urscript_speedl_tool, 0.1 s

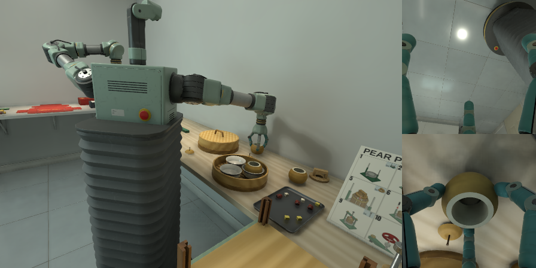R 389 440 1171, 0 100 0, 73 0 -69, 73, tips 0 -43 147, 40 23 147, -39 23 147. L -489 140 1184, 0 100 0, 99 0 -14, 142, tips 0 82 147, 71 -41 147, -71 -41 147. Base. Camera 490, 2 30 95, 100 -5 0

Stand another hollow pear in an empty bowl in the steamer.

speedl(in_tool([0.000, 0.000, 0.000, 0.00, 0.00, 0.00]), a=5) # right
rq_move(155) # right
set_thumb([0.000, 0.000, 0.000]) # right
set_index([0.000, 0.000, 0.000]) # right
set_middle([0.000, 0.000, 0.000]) # right
speedl(in_tool([0.000, 0.000, 0.000, 0.00, 0.00, 0.00]), a=5) # left
rq_move(0) # left
set_thumb([0.000, 0.000, 0.000]) # left
set_index([0.000, 0.000, 0.000]) # left
set_middle([0.000, 0.000, 0.000]) # left
set_base([0.000, 0.000, 0.00])
